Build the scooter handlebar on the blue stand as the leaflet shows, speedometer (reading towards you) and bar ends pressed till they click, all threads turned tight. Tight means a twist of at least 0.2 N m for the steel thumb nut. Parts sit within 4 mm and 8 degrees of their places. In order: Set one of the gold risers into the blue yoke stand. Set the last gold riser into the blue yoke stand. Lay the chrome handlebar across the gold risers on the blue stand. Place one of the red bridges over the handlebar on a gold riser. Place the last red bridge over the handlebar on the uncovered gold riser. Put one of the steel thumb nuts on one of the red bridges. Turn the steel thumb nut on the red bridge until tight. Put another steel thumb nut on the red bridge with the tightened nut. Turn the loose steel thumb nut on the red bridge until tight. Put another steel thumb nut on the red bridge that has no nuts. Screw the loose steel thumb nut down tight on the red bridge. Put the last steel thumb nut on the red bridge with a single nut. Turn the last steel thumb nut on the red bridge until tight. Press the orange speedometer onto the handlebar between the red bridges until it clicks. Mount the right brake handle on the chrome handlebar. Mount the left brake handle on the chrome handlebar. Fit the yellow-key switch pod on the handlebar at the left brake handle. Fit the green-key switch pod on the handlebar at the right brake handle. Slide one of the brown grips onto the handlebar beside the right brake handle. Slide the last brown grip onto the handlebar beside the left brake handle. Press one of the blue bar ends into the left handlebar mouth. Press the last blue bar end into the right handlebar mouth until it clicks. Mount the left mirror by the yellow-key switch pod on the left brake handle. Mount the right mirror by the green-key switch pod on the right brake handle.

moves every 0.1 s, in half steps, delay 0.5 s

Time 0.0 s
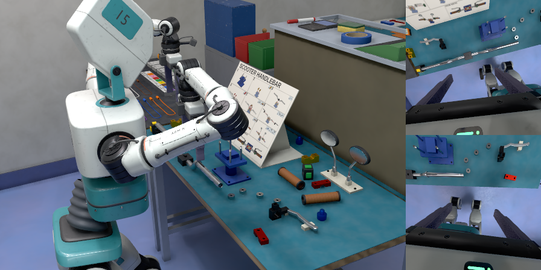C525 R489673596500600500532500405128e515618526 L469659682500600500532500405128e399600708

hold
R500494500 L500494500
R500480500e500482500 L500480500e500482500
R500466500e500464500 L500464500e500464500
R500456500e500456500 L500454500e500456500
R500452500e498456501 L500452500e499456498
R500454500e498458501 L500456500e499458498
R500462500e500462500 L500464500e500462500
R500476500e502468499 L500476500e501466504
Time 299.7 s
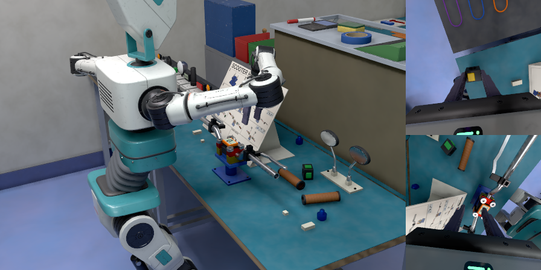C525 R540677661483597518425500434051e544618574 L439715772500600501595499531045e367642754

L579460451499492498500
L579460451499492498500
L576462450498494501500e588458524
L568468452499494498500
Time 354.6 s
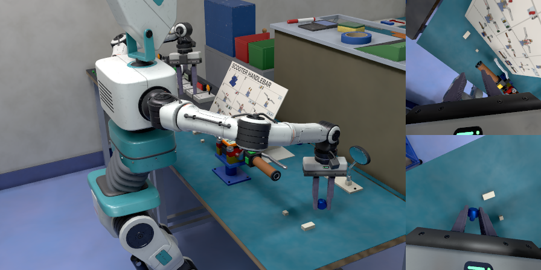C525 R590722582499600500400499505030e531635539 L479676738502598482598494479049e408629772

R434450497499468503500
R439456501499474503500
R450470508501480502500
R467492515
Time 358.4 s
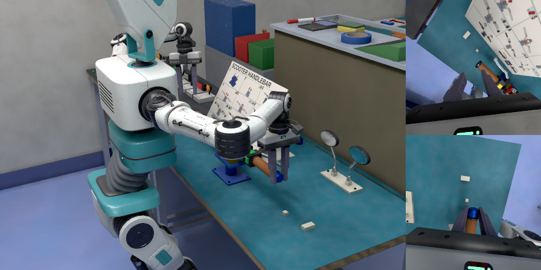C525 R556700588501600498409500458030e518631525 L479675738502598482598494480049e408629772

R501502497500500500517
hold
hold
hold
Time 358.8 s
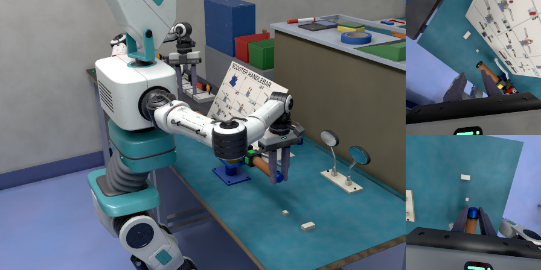C525 R556700588500600500410500457030e516632524 L479676738502598482598494480049e408629772

hold
hold
R500492500
R500476500
R500458500
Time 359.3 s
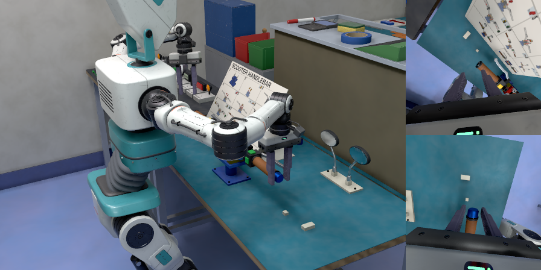C525 R556700588500600500410500457047e516632524 L479676738502598482598494479049e408629772

R502444499
R502434499
R500432500
R500442500
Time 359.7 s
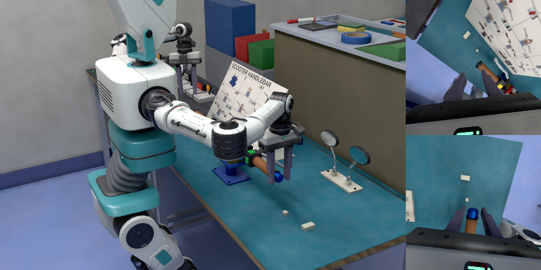C525 R556699588500600500410500457047e516632524 L479676738502598482598494479049e408629772

R500458500
R500476500
R500490500
hold
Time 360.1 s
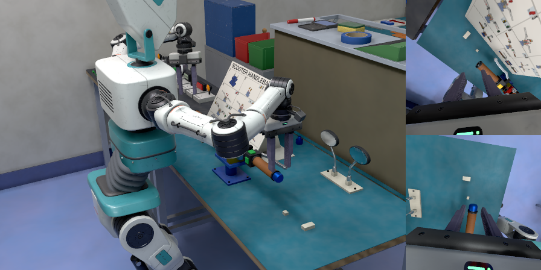C525 R557686588500600501410500457047e516630524 L479676738502598482598494479049e408629772

hold
B500500501
B497500511
B493500528
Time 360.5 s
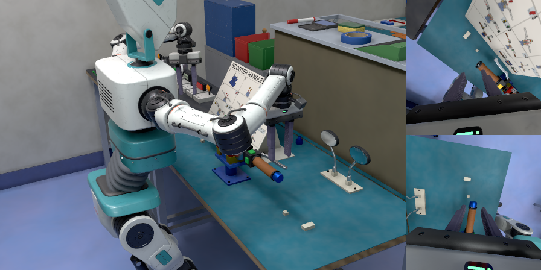C525 R556678588500600500410500457047e518628526 L479676738502598482598494479049e408629772

B490500544
R499498503 L496500501 B488499553
B487499552
B490500542
B494500524
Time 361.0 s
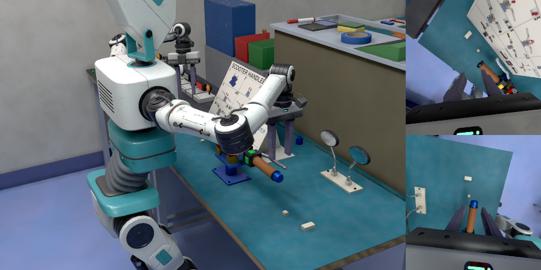C525 R557678592500600500411500454047e521628529 L474676739503598482598494483049e402629770

B498500511
R501502497 L504500501 B501500515
L502500499 B501500531
R499500504 B501500548
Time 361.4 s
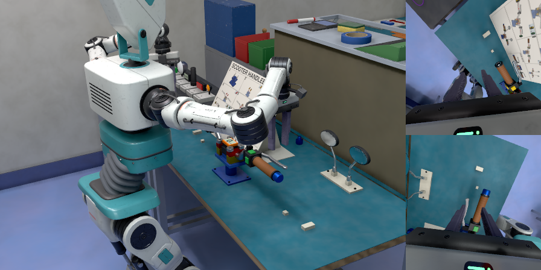C525 R558677608500600500419500442047e530628538 L455676741506598483600494497049e382629763

L496500501 B501500558
R501500502 B501500562
B500500561
B500500553
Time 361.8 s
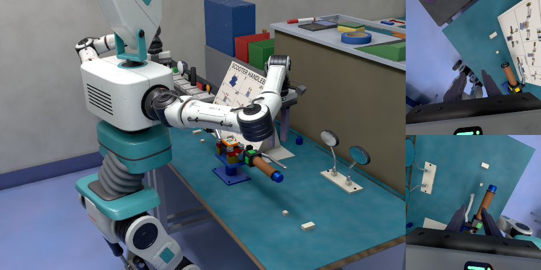C525 R558678614500600500422500437047e534628544 L448675742507598483600494503049e373629759

B501500539
R501500497 L502500499 B501500522
hold
R501500497 L502500499
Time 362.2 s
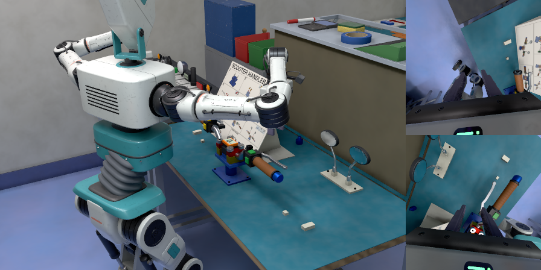C525 R559678642500600500436500423047e551628570 L425676745510598485597494523049e347629745

hold
R500500500
hold
hold
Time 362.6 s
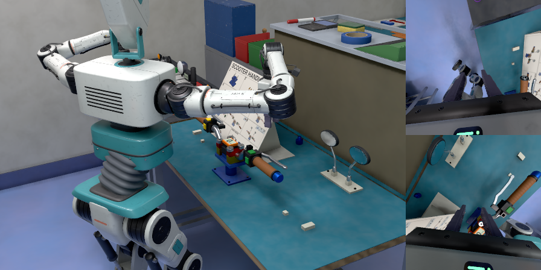C525 R558678653500600500443500418047e555628580 L417676745511598486595494531049e338629739

R510504518503506503505
R523510539506512506500
R535520560511522513500
R544530576517534520500
R554534579524544522500
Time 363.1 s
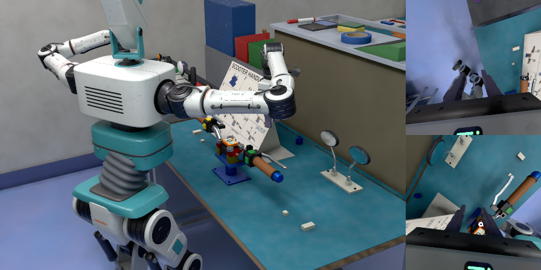C525 R558678652500600500442500418047e555628579 L417676745511598485595494530049e339629739

R561536575531550523500
R567538570536552520500
R575538568537554517500
R578538569536550513500
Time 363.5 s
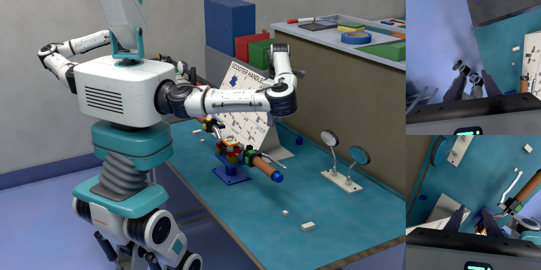C525 R564681662492599507432500426052e557628586 L417676745511598486595494530049e339629739

R574544572532544508500e502514512
R564552574529538505500e506514523
R552556575526534502500
R538564576521528501500
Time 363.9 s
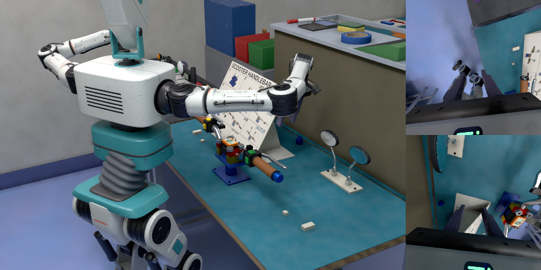C525 R576688677483594530412500452052e558631587 L417676745511598486595494530049e339629739

R523570577519524500500
R511574572515520499500
R500570563512516498500
R495556548509510497500
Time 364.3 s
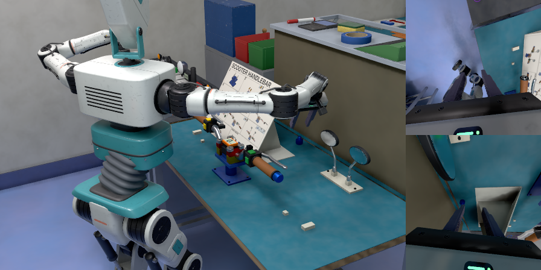C525 R591698693490582556401499483052e559634591 L417675745511598486595494530049e339629739

R496538533506506498500
R497518518
hold
hold
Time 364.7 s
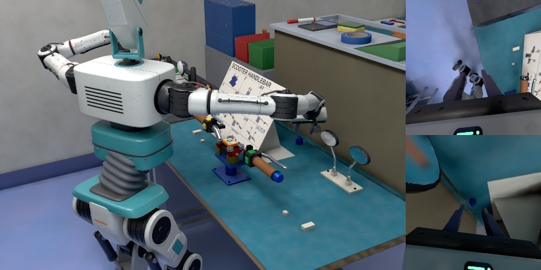C525 R597713709500574567400499502052e560641601 L417676745511598486595494530049e339629739

hold
hold
R501514515
R501528529
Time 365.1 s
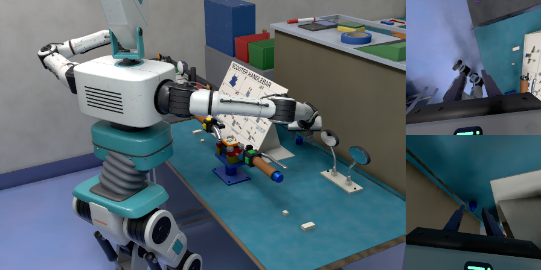C525 R597722717505571570400500507052e560646608 L417676745511598486595494530049e339629739

R502536539
R505536540
R504530532
R502522520
R501510510
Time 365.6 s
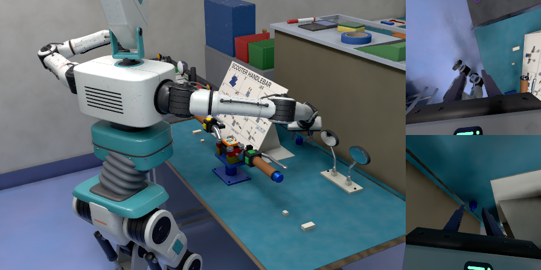C525 R597723718505571571400500507052e560647609 L417675744511598486595494530049e339629739

hold
hold
R502498499500502500460
R500498500500502500460
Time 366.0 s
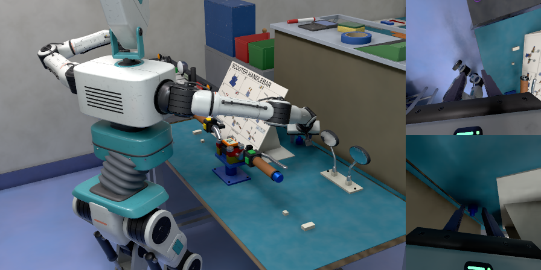C525 R597731726504571570400500507052e558653619 L417676745511598486595494530049e339629739

R500500500500500500460
hold
hold
R500500500500500500469
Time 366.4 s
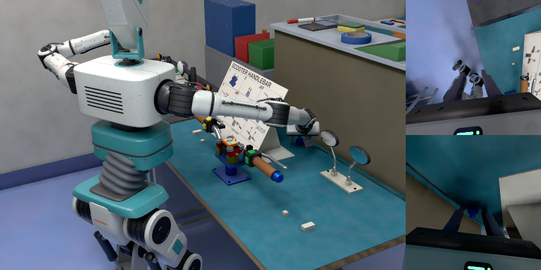C525 R597732727505571570400500507052e557654621 L417676745511598485595494530049e339629739

R500496500
R500480500
R500460500
R500454500
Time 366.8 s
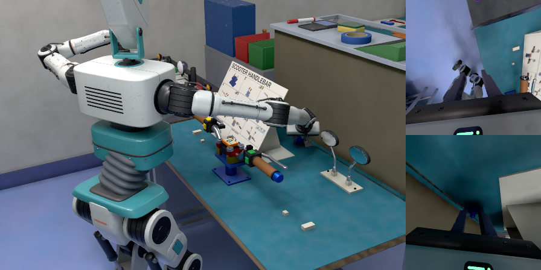C525 R597732727505571570400500507030e557654621 L417676745511598485595494530049e339629739

R500460500
R500476500
hold
hold
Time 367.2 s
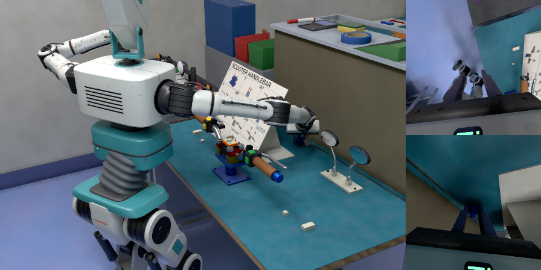C525 R597727727505571570400500508030e558651620 L417676745511598485595494530049e339629739

R500500500
R499498498
R499486485498496501500
R500470468496490499500e506476475
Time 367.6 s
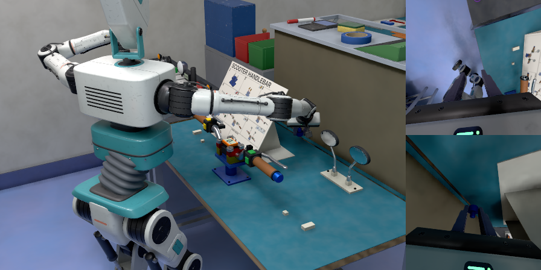C525 R597722727505571570400500507030e559648618 L417676745511598485595494530049e339629739

R500452449494484500500e508466461
R496440436490480501500
R493436427487476500500
R489434423487472498500
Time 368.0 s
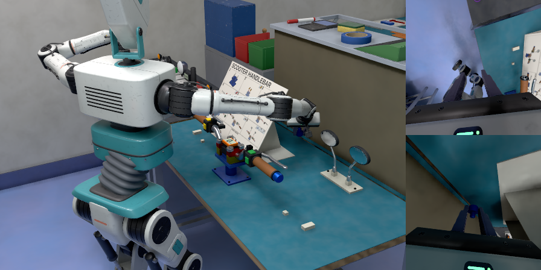C525 R597721726504571570400500506030e559647617 L417676745511598485595494530049e339629739

R486436420484468497500
R481436418482464497500
R475438418480460496500
R467440418479456492500
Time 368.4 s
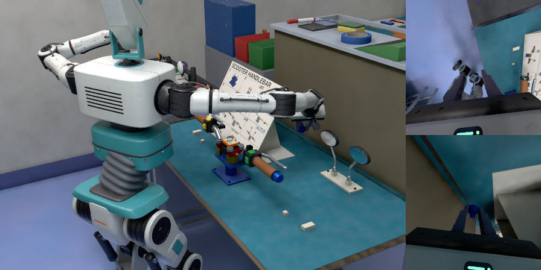C525 R597709712495576565400500492030e561640607 L417676745511598485595494530049e339629739

R457444420477450489500
R446448425474444485500
R436454435475442483500
R430460447477442480500e495470491
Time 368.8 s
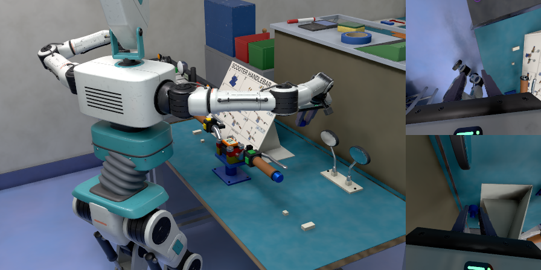C525 R593695695482584552406501466030e560634599 L417676745511598485595494530049e339629739

R424466462480440477500e497474499
R420470474482440477500
R413476486486442475500
R409480498489442474500
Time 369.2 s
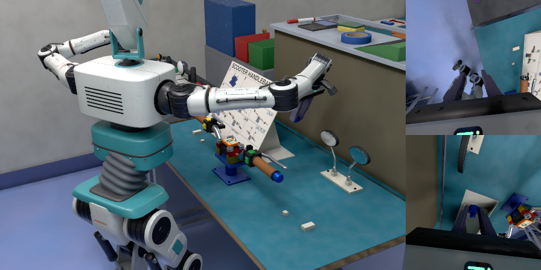C525 R581683678477593528427502432030e560629595 L417676745511598485595494530049e339629739

R408486509491444473500
R409490517494448475500
R409492526499450477500e497468549
R409496532501452479500
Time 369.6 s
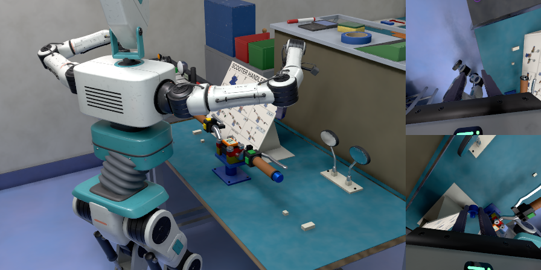C525 R564677672488599506464502407030e559624595 L417676745511598485595494530049e339629739

R409500536504456480500
R410502540504458482500
R411504544506458481500
R413508548507458483500
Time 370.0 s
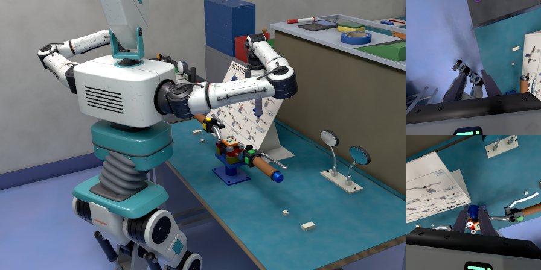C525 R546674675506600501500501400030e559621601 L417676745511598485595494530049e339629739

R413512550510460484500e468474588
R414514552511462484500e462476588
R414518554512462485500e457484588
R414522554511462488500
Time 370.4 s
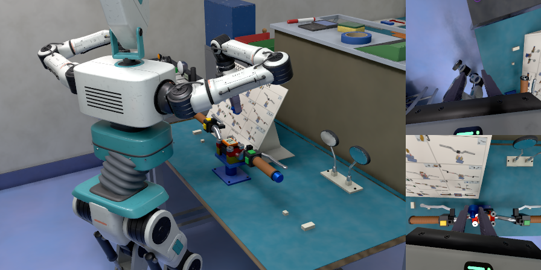C525 R523675684523597509538500407030e557612621 L417676745511598486595494530049e339629739

R417528555513462489500
R419532554515464489500
R419536554514466491500
R421542555514466491500
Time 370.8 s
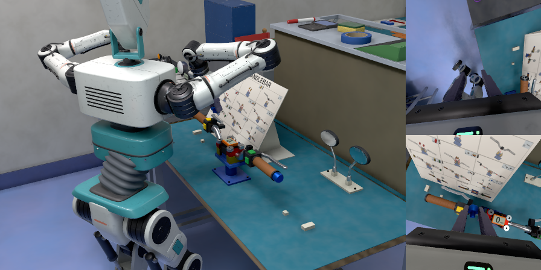C525 R506677694530593522561500420030e551608636 L417676745511598486595494530049e339629739

R425550554515466493500
R431556552515466495500
R437562550515468495500
R442568547515470495500
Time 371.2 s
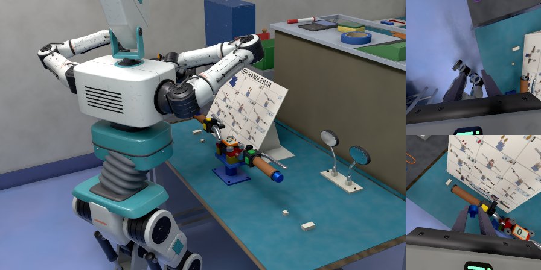C525 R486685708529586541582500443030e536609659 L417676745511598486595494530049e339629739

R449576542516472497500
R456584538514474498500
R466586530512476498500
R475586525510478499500
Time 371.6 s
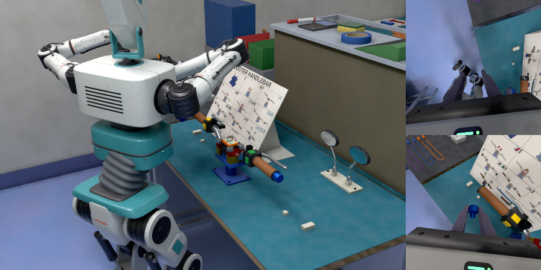C525 R470697720521579557594500466030e525617671 L417676745511598486595494530049e339629739

R487576517506486500500
R496560508502494499500
R501542502
R503528501500500500510
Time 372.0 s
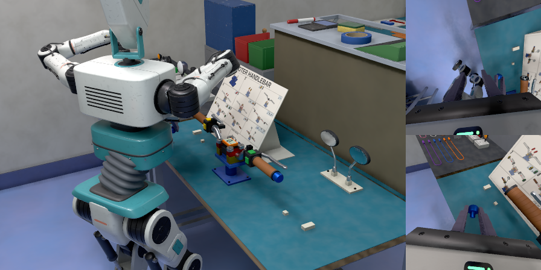C525 R459715728510572568599500485030e517629678 L417676745511598486595494530049e339629739

R503514501500500500509
hold
hold
R502500499498500501500
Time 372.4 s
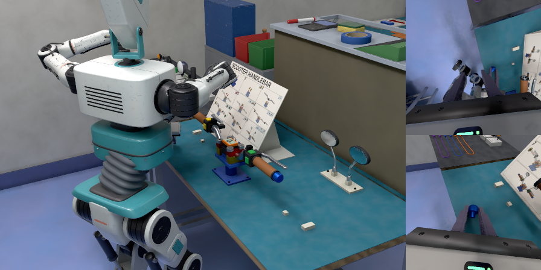C525 R457729730506570571600500492030e515639679 L417676745511598486595494530049e339629739

R502502499490500501500
R501504502477500501500
R501506504465500501500
R501506504453500503500
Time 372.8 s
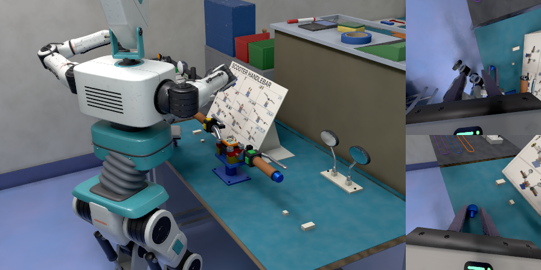C525 R457731730506570571600500493040e515640679 L417676745511598485595494530049e339629739

R501506504446500503500
R499504503444502504500
R498506501445502506500
R497506497449500506500
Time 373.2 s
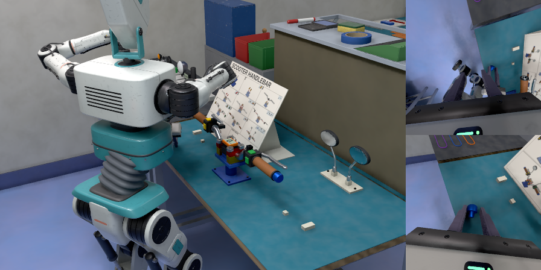C525 R457732730505578562600499493039e515638679 L417676745511598485595494530049e339629739

R499506496461498504500
R499504496473498502461
hold
R500500500498500501500
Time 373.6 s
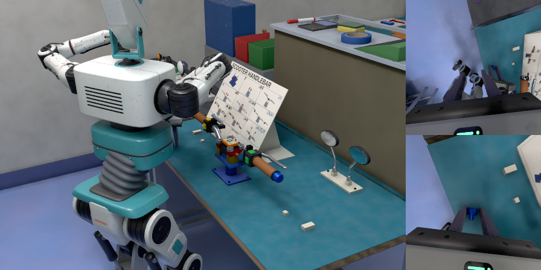C525 R457733732503598522600499492039e511631681 L417676745511598486595494530049e339629739

R502500499500500500500
R500496500
R500480500
R500462500
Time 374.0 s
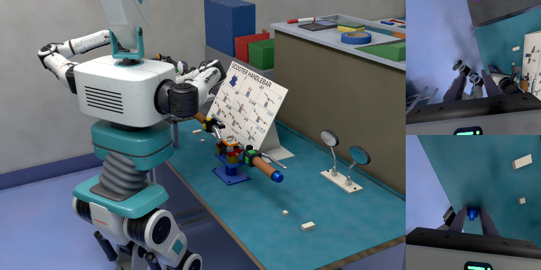C525 R457734731500600501600500493039e507636682 L417676745511598486595494530049e339629739

R500454500
R500458500
R500476500
hold
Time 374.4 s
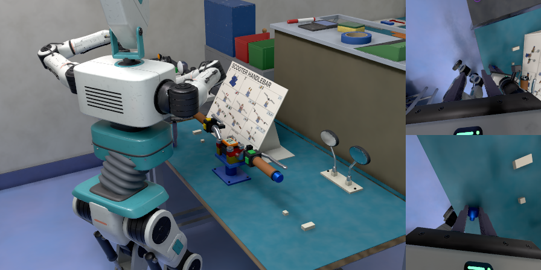C525 R457732731500600500600500493030e507636682 L417676745511598485595494530049e339629739

hold
R500500500
R503498501499498498500
R513488508500492494500
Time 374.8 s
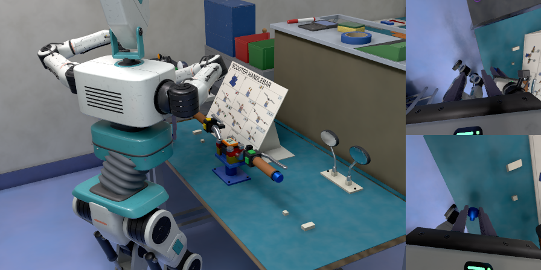C525 R457724731500600500600500493030e508631682 L417676745511598485595494530049e339629739

R528476520501484489500
R543460534501472483500
R556446543502462474500
R561436545505458471500
R561432545505458471500
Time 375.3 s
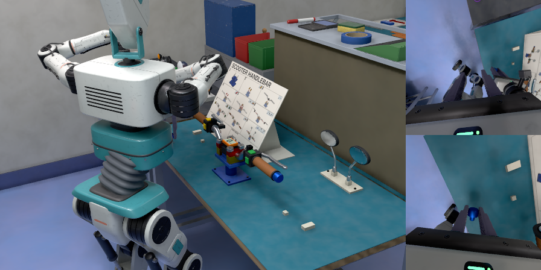C525 R458723732502600500600498495030e507630682 L417676745511598485595494530049e339629739

R559434537506464475500
R555442526506472481500
R541468503505482490500
R523496486503492495500
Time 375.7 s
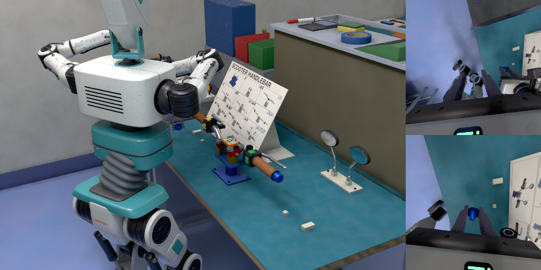C525 R470711740519598505596481521030e504624682 L417676745511598485595494530049e339629739

R511504488
hold
hold
hold
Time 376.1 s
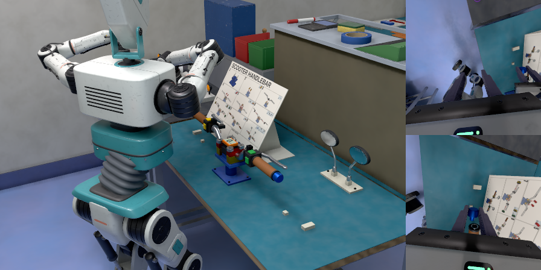C525 R481700746530594514585466540030e507616680 L417676745511598485595494530049e339629739

hold
R501500497
R504500494
R506498492498500501500
R506498492
